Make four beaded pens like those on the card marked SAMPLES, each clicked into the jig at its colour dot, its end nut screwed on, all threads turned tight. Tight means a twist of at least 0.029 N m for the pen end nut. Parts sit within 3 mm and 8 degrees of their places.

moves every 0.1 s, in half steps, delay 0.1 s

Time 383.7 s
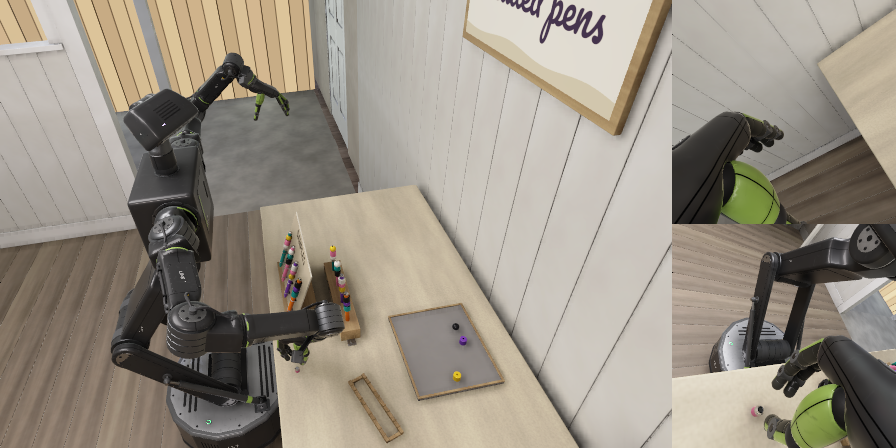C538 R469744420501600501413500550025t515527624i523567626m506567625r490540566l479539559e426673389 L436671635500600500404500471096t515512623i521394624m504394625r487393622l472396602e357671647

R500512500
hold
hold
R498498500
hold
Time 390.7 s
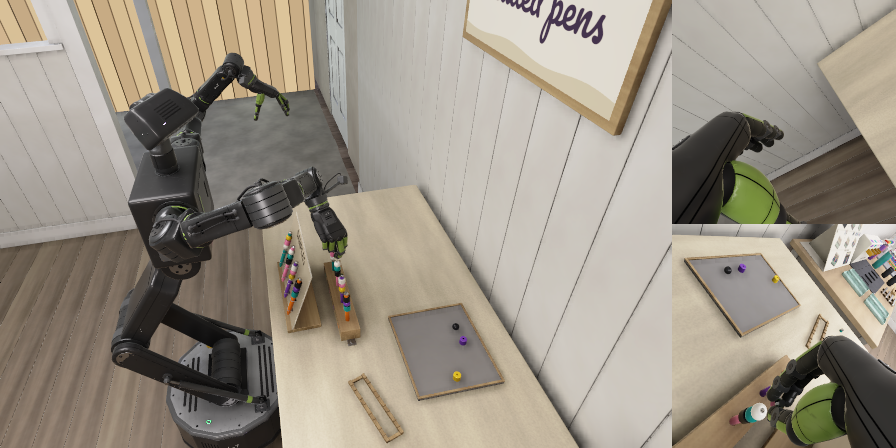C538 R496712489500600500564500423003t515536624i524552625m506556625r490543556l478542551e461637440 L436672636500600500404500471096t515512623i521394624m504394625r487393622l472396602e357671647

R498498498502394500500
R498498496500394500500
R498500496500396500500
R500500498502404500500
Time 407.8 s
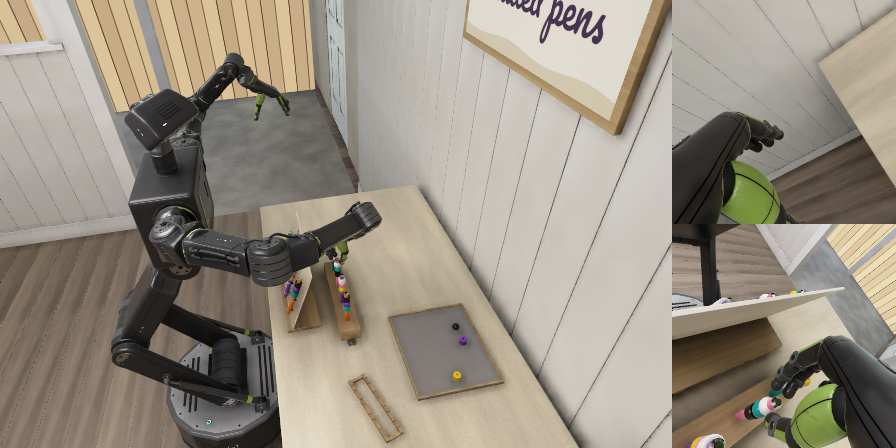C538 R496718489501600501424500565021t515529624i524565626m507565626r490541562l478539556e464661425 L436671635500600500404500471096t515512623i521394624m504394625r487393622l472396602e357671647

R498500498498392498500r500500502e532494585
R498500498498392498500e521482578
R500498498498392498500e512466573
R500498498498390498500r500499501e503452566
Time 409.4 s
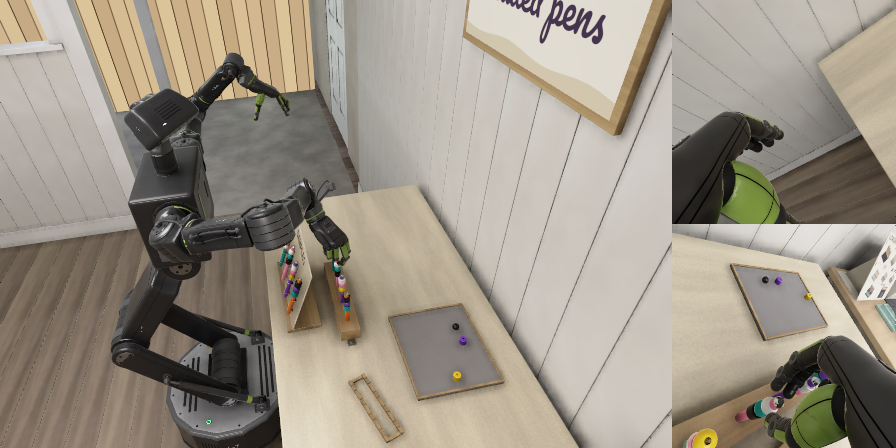C538 R496718489501600501582500443021t515529624i524565626m507565626r490540566l478539560e462645432 L436671635500600500404500471096t515512623i521394624m504394625r487393622l472396602e357671647

R498498496500394500500
R499498494502398500500e442528412
R499498494502406500500
R500498496502416500500
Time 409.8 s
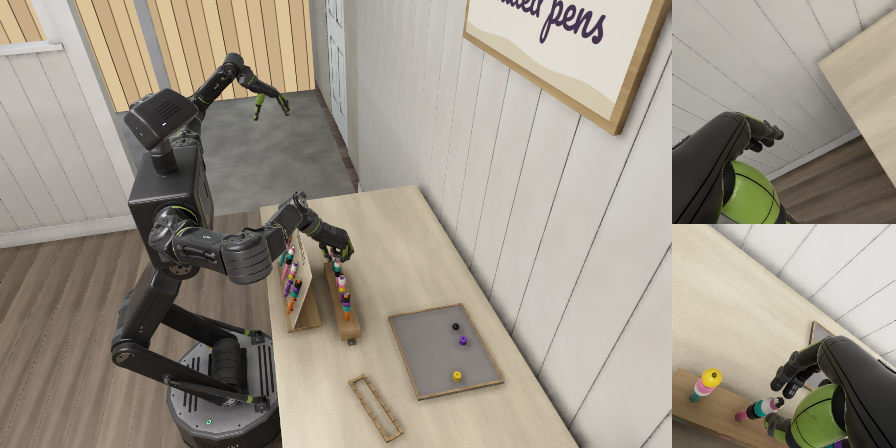C538 R495718489501600500598499519021t515529624i524565626m507565626r490540566l478539560e452650412 L436671635500600500404500471096t515512623i521394624m504394625r487393622l472396602e357671647

R502498498502422502500
R504498498500426502500
R504498498502432500500e494528487
R500498498502458498500
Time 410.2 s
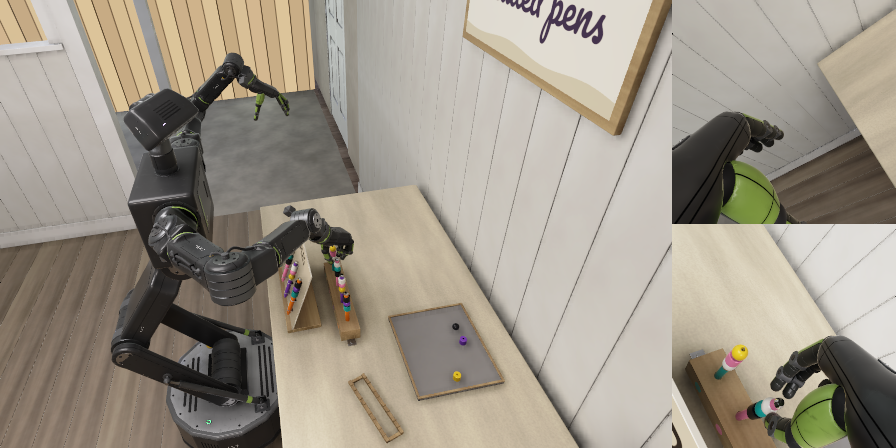C538 R495718489500600500570500572021t515529624i524565626m507565626r490540566l478539560e446654404 L436671635500600500404500471096t515512623i521394624m504394625r487393622l472396602e357671647

R500498496502484500500
hold
hold
hold
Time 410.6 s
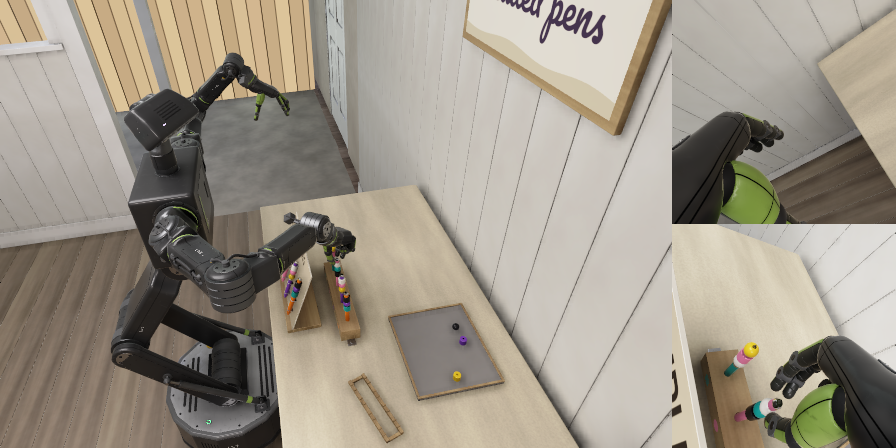C538 R496717489501600501555499584021t515529624i524565626m507565626r490540566l478539560e445658403 L436671635500600500404500471096t515512623i521394624m504394625r487393622l472396602e357671647

hold
R498502500t500504500i500493499m500494499e501524494
R500502498e503536494
Rt500504500m500494500e502524496
R500500498500504498500t500504500i499496500m500496500
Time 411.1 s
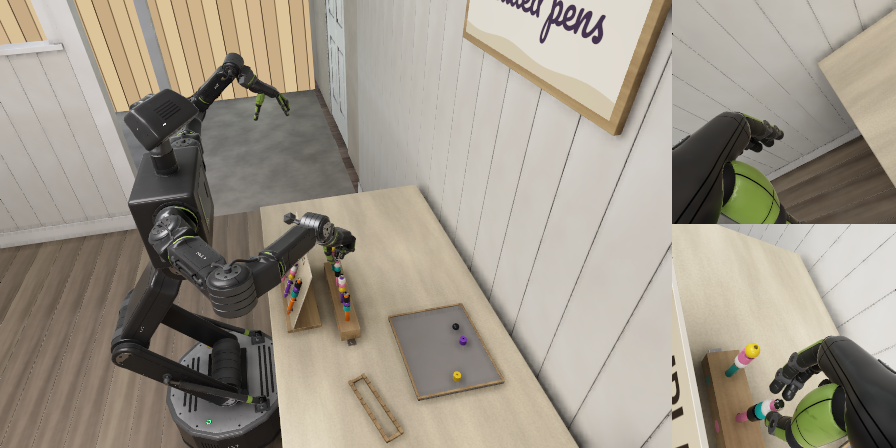C538 R496718489500600501555499584014t515531624i524560625m507561625r490540566l478539560e446662402 L436671635500600500404500471096t515512623i521394624m504394625r487393622l472396602e357671647

R498502498500528500500t500504500i500496500m500496500
R496502500500556502500m500495500
R496500500498576500500t500504500i500501500m500495500
R498498500500584498500t500503499i499499500m500499499
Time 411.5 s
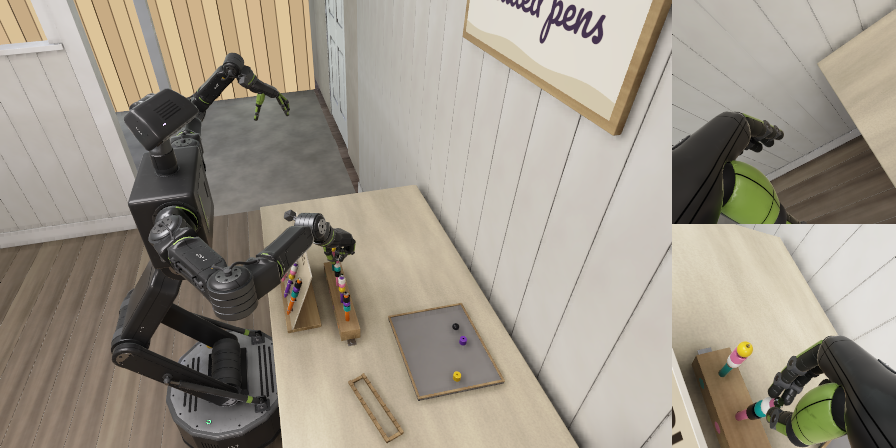C538 R496719489500600501571499570007t515535624i524556625m507557625r490540566l478539560e446662402 L436671635500600500404500471096t515512623i521394624m504394625r487393622l472396602e357671647

R500498500500592498500t501507498i499497499m499498498r500500498l501501498
R500498500500600500500t501508497i499495498r500500497
R500498502500606500500t501508497i499494498m500496498l501501497
R498498502500608500500r500500497l501500497
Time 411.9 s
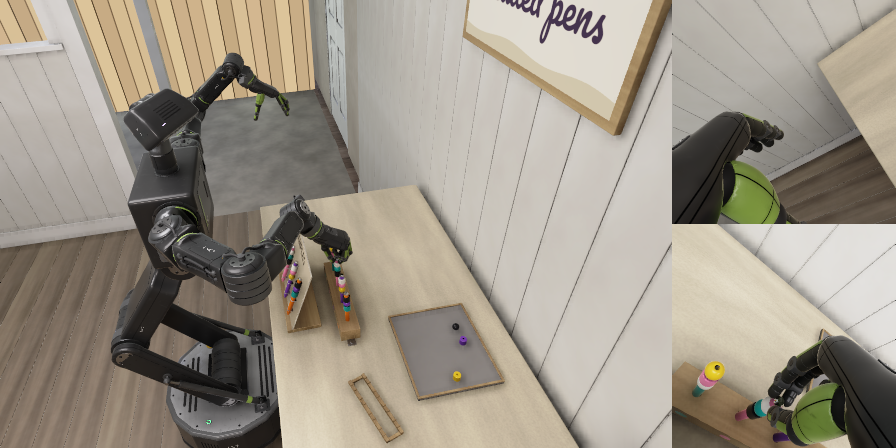C538 R496719489501600501600499500004t515537624i524556625m506556625r490540564l479539558e457658416 L436671635500600500404500471096t515512623i521394624m504394625r487393622l472396602e357671647

R498498500498610500500t501507498r500500497e557484598
R498498500498610502500l500500498e544468602
R498498500498608502500t501508498m499497499r500500497l500500498e528446604
R498496498498608502500e515442599
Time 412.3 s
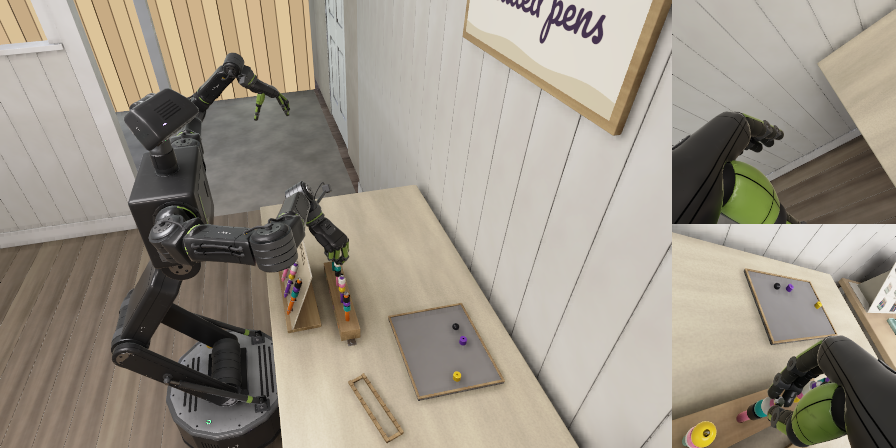C538 R496719489501600501576500435004t515536624i524555625m507555624r490540561l479539555e465654431 L436672636500600500404500471096t515512623i521394624m504394625r487393622l472396602e357671647

R498496498500610500500r500501497l500501498e513470581
R500498498500610500500e509486565
R500498496500608502500e508496551
R500496496500606502500r499501499l500501498
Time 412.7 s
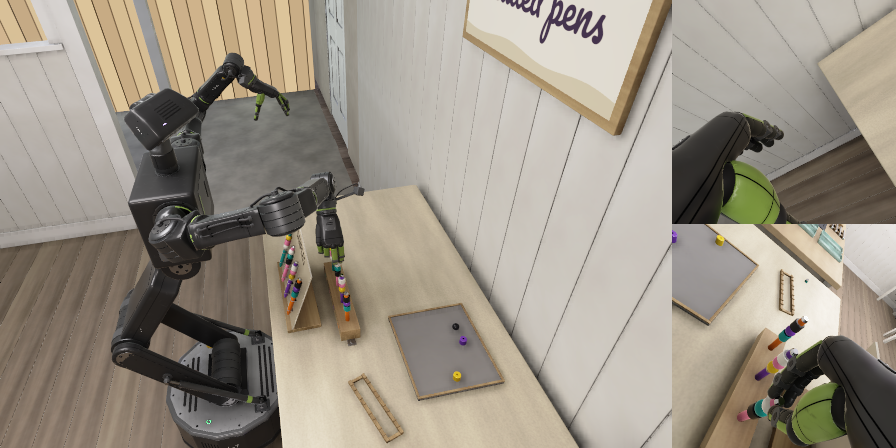C538 R496719490501600501504501400004t515537624i524555625m506555625r490541558l479540553e468647449 L436672636500600500404500471096t515512623i521394624m504394625r487393622l472396602e357671647

R500498498500608500500
R500498498500608500500
R498498496502608500500m500498499r500501499e507520489
R497498494502606500500
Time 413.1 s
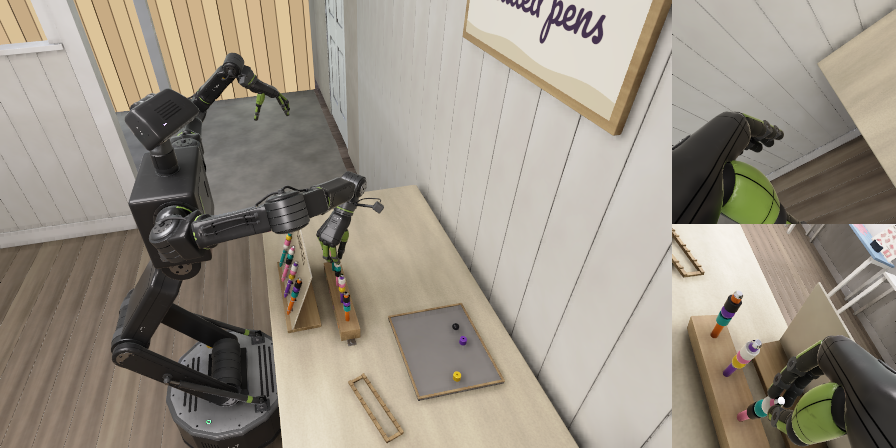C538 R496719490501600501424501435004t515537624i524555625m506555625r490542557l478541551e470652452 L436671635500600500404500471096t515512623i521394624m504394625r487393622l472396602e357671647

R499498494500608500500
R500498496500608500500
R498498496502606500500
R497496494502608500500
